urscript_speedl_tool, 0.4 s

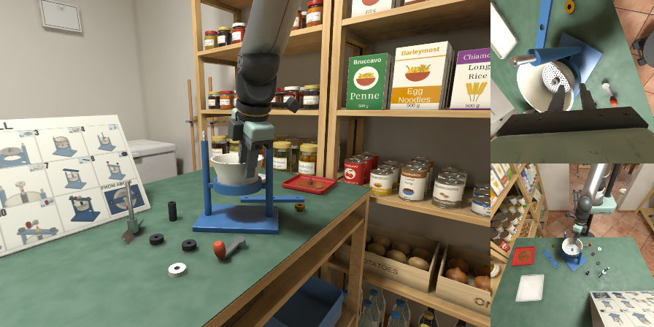R 0 140 568, -12 95 31, 38 33 -86, 28. Base. Camera 292, 0 22 97, 100 2 0

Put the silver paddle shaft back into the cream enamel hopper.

speedl(in_tool([-0.005, -0.002, -0.070, 0.00, 0.00, 0.00]), a=5)
rq_move(189)
set_base([0.000, 0.000, 0.000])
